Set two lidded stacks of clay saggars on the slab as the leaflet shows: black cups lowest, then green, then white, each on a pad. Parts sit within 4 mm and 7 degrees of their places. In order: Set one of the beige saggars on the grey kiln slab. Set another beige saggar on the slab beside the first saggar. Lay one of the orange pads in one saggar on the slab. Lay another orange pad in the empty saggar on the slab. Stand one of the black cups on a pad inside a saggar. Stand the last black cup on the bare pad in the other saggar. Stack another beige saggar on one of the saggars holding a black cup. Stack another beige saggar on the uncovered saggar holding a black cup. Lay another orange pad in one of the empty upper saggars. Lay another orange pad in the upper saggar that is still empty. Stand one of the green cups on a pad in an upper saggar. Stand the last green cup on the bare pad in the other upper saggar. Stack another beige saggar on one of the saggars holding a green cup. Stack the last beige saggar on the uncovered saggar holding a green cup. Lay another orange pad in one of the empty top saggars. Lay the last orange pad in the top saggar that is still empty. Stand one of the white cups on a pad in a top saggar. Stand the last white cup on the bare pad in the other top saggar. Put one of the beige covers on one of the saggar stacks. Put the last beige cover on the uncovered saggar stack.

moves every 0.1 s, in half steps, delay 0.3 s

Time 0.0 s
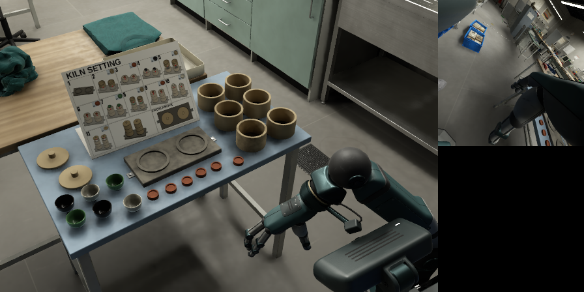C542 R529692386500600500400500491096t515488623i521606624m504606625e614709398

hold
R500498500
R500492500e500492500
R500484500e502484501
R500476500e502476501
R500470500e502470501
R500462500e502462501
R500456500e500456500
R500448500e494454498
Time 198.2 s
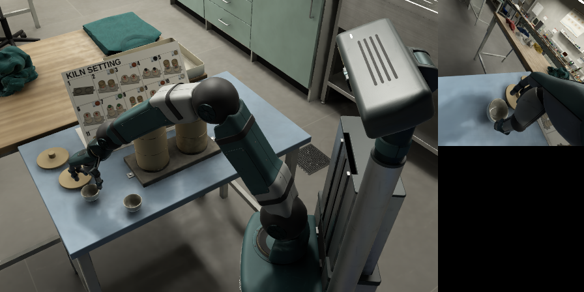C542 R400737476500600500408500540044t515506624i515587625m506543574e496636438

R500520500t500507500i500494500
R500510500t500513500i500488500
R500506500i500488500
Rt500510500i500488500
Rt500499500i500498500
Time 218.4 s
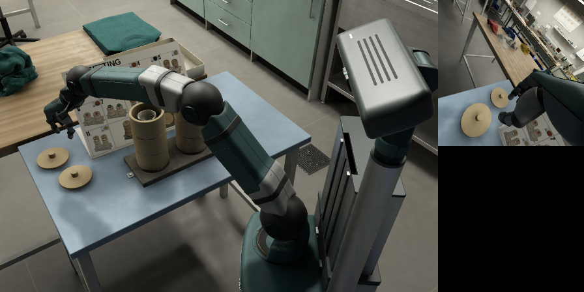C542 R382710498501600500411500546020t515522624i515571625m506543574e488644447

R500574500
R500556500
R500544500
R500530500
R500520500500500500500
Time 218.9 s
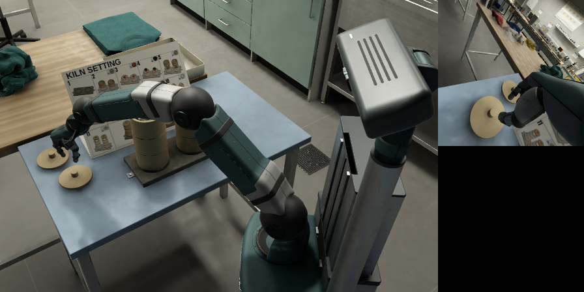C542 R382732497500600500411500546020t515522624i515571625m506543574e483649449

R500508500
hold
hold
hold
hold
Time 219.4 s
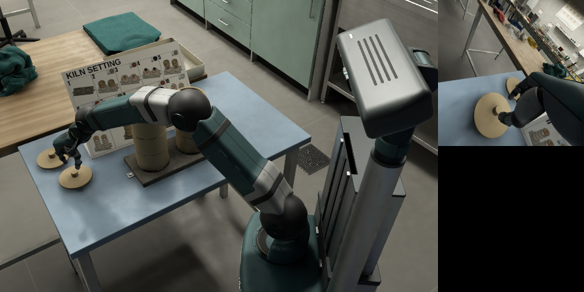C542 R382738497500600500411500546020t515522624i515571625m506543574e481651450

R500506500
R500514500
R502526501
R502534501
R500534500
R500530500
R500520500
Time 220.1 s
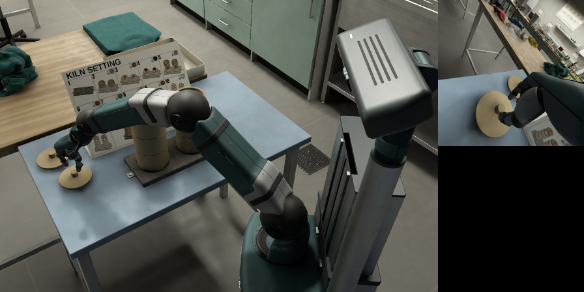C542 R382741497500600500411500546020t515522624i515571625m506543574e480652450

R500514500t500505500i500496500
R500508500t500509500
R500504500i500496500
Rt500503500i500495500
Rt500497500
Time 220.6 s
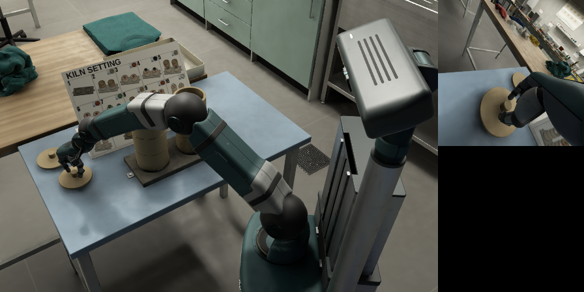C542 R382748497500600500411500546018t515524624i515570625m506543574e479654451

Ri500495500
Rt500504499i500496499
Rt501513497i501490497m500500498
Rt502520495i503484494m500500497
Rt502518495i503484494m500500497
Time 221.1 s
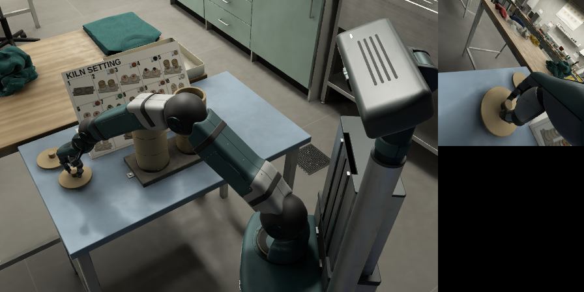C542 R382748497500600500411500546012t515526624i515564625m506543574e478654451

R500500500t502518495i503484494m500500497
Rm500500497
R500498500m500500497
R500494500m500500497
R500486500
R500472500m500500497
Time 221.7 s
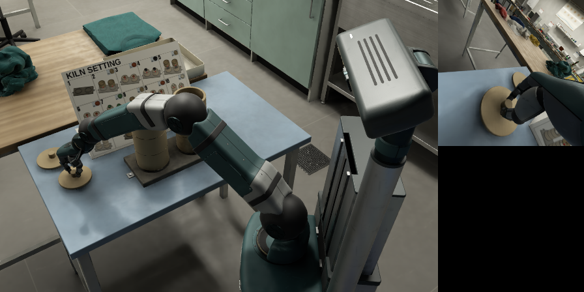C542 R382748497500600500411500546006t516531624i516562625m506543570e478654451

R500452500
R500430500m500500497
R500408500
R500392500
R500384500m500501499
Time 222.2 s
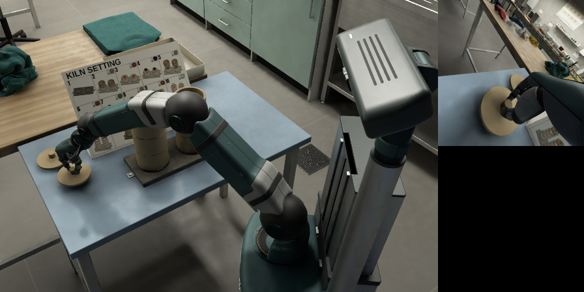C542 R382744497500600500411500546006t516531624i516562625m507543566e480652450

R502382501
R514386504500502500500
R529394508500504500500
R554410514500506500500
R578426518500510500500
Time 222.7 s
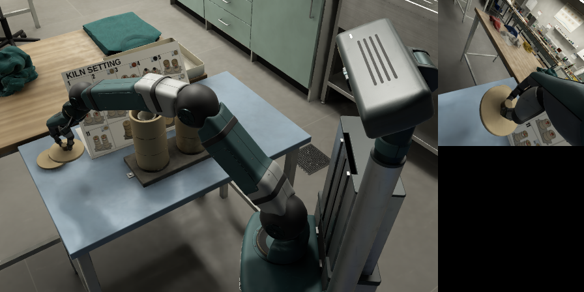C542 R382716497500600500411500546007t516531624i516562625m507544563e486645447

R595440523500512500500
R601446527500514500500
R602450529499514498500
R602450529499514498500
R604450529501516498500
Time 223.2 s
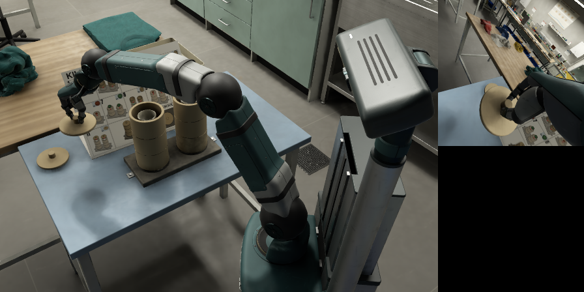C542 R395695501499600500414499551007t516531624i516562625m507544563e500635443

R602450527500516500500
R596454527500516500500
R588460525501514498500
R576476524501514498500
R565494519499512498500
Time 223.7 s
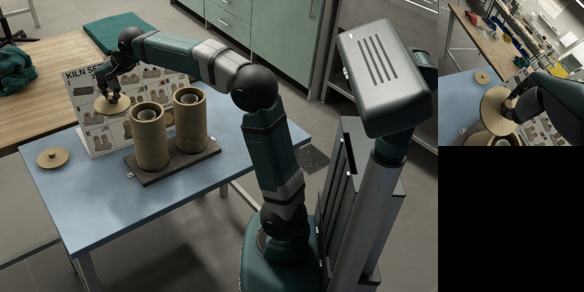C542 R423681508499600500423499563007t516531624i516562625m507544563e517627436

R548522515499508498500
R530544510500506500500
R515552506
R507544504
R501530502
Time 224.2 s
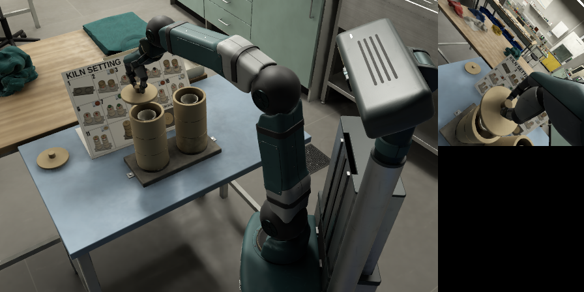C542 R441678512500600500430500572007t516531624i516562625m507544563e526625431

R499518502
R500508500
hold
hold
hold
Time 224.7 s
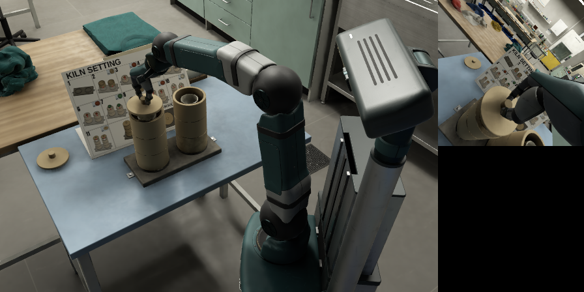C542 R443688513500600500431500573007t516531624i516562625m507544563e526625431

Rt503518494m500501499
hold
hold
R501504498
R503510497
R503514497
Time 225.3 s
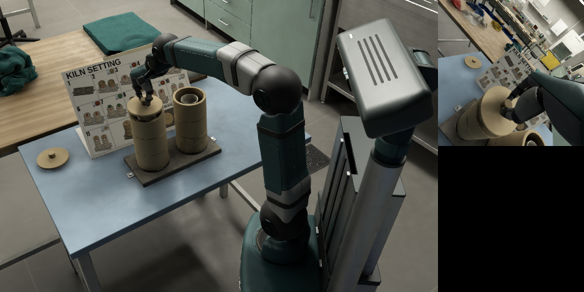C542 R443688513500600500431500573007t516531624i516562625m507545562e526625431

R502516499
R501514498
R500512500t501513496i501488496
R500506500t500505499i500496499
R500504500t500499500i500501500
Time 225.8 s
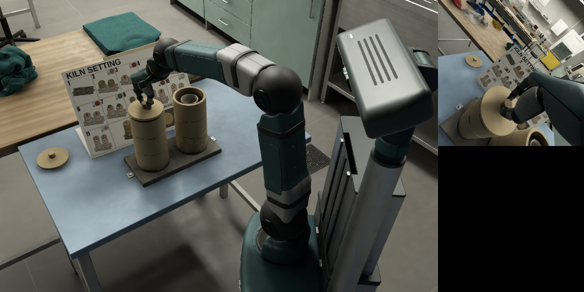C542 R444692513500600500431500573007t516531624i516562625m507545562e527625431

Rt500497500i501503500
Rt500496500i501504500
hold
Rt500496500i500501500m500499502
Rt499495500i499503500m500498506
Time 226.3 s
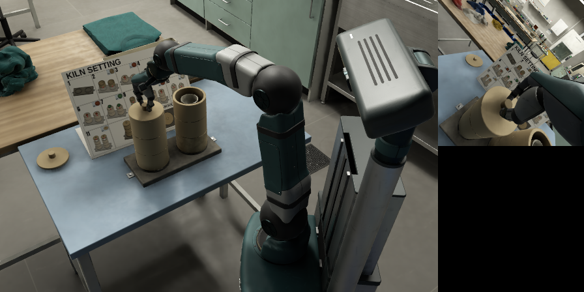C542 R443693513500600500431500573010t516530624i516564625m507545562e526625431

Ri499503500m500498507
Ri499504500m500499507
Rm500500506
Rm500500505
R500490500
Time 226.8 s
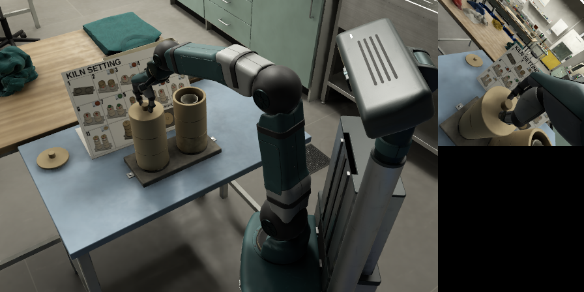C542 R443693513500600500431500573018t516523624i516569625m507543568e526625431

R500478500
R500458500
R496444501500498500500
R483446502
R468462502502496501500
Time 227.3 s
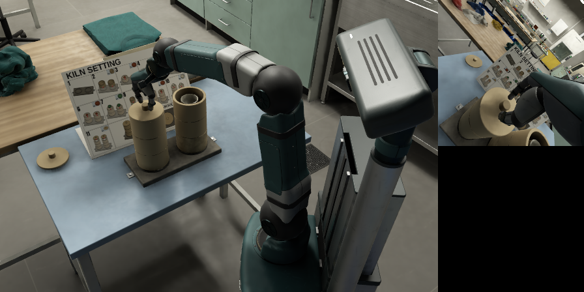C542 R443690513500600500431500573019t515523624i516571625m507543574e527625431

R447490505502492501500
R431518504501490502500
R414540506503490503500
R405550506503488505500
R399556506503488505500
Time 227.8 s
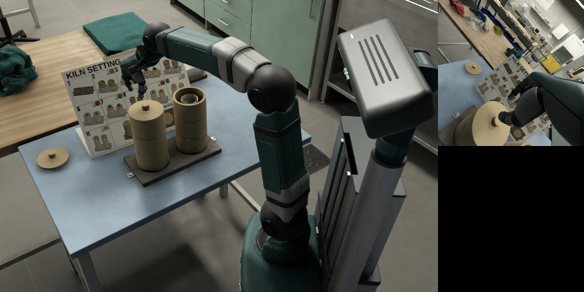C542 R435681513499600501428499569019t515523624i516571625m507543574e524625433

R397558506503490505500
R400558505503490505500
R400556505505490505500
R400556505505490505500
R397558506503492505500
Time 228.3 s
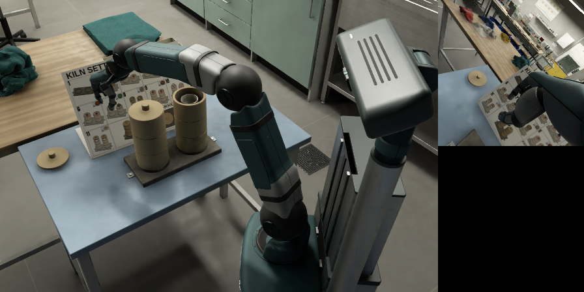C542 R411695516497600503422496562019t515523624i516571625m507543574e508632444

R397556506503492505500
R399556506505492505500
R399556506504492507500
R401558507502494507500
R407560507503494505500
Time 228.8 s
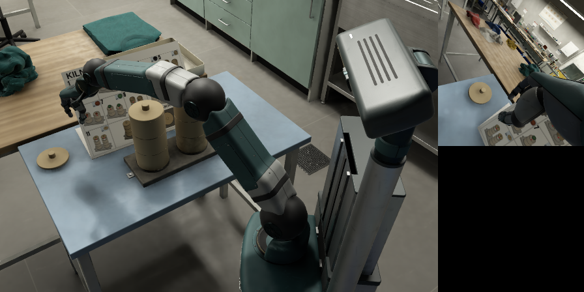C542 R387708517493600504418492556019t515523624i516571625m507543574e489646453

R418562505503494505500
R439564503503496505500
R460564502
R479554501
R489544501
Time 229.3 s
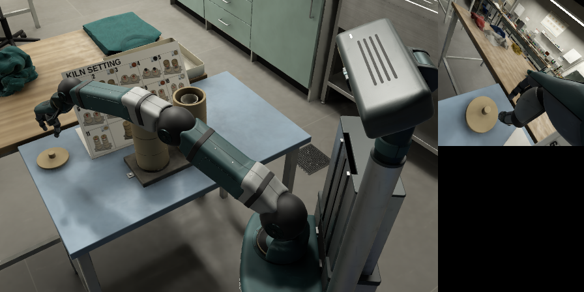C542 R361725519489599506414488550019t515523624i516571625m507543574e471670459

R496532501
R500520500
R500508500
hold
hold
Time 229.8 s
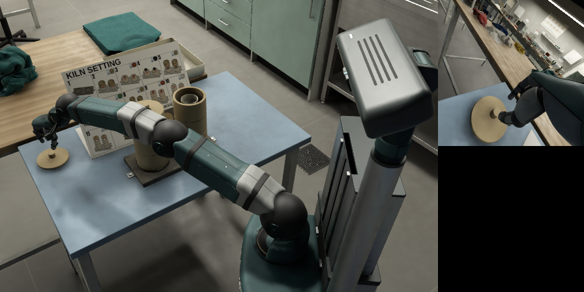C542 R357737519488599507414486550019t515523624i516571625m507543574e467682461

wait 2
R500506500
R502514501
R502526501
R500534500
R500536500
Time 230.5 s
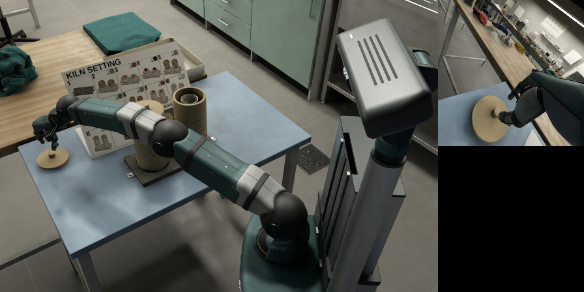C542 R357738519488599507414486550019t515523624i516571625m507543574e467682461

R500530500
R500520500
R500512500t500504500i500496500
R500506500i500491500
R500504500t500504500
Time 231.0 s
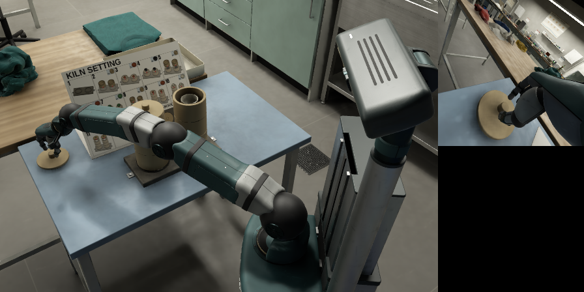C542 R357745520488599507414486550019t515523624i516571625m507543574e466684461

Rt500504500i500496500
Ri500498500
Rt500503500
Rt500501500i499500500
Rt500506498i501494498m500500499
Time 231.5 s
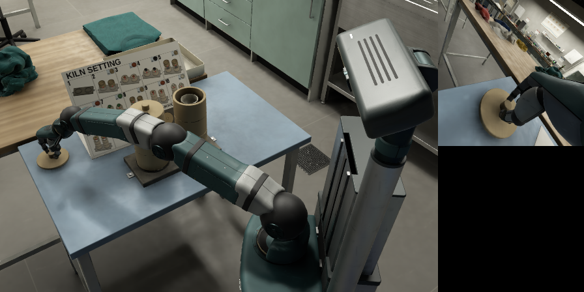C542 R357747520488599507414486550011t516527624i516564625m507543574e466684461

Rt501513496i502487496m500500497
R500500500t501518494i503482493
R500496500m500500497
R500492500m500500497
R500484500i503484495m500500497
R500474500m500500497
R504454499t502517495m500500497
R512436495
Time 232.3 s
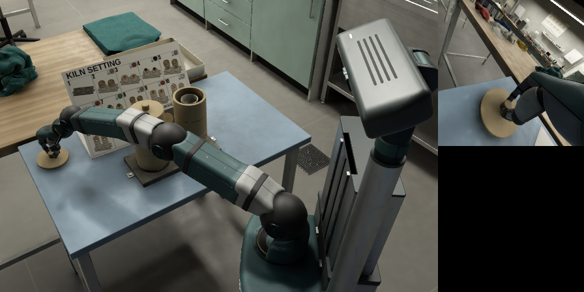C542 R357747520488599507414486550007t515531624i516561624m507543570e466684461

R526418488i502484494m500500497
R541408484
R555404481
R563408479500502500500m500501498
R570412479
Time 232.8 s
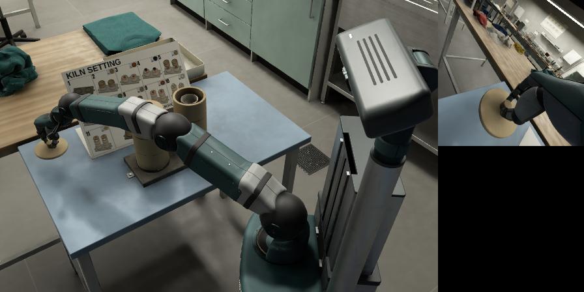C542 R361732518488599507414486550007t516531624i516561625m507543566e469675460

R573414482498504499500
R576416487499504498500
R579420492499506498500
R583424497500506500500
R589426501500508500500
